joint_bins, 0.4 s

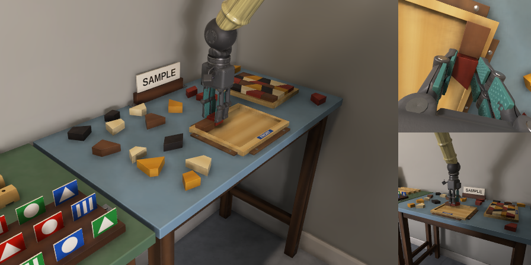R joints 145 3 -15 110 10 -35 -89, 684 -373 48, 0 0 -100, 92 -39 0, 35. Torso joints 476. Camera 440 600 530, 25 -84 -48, -95 -31 4

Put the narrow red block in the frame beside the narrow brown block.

127 128 129 127 128 128 128 102 128
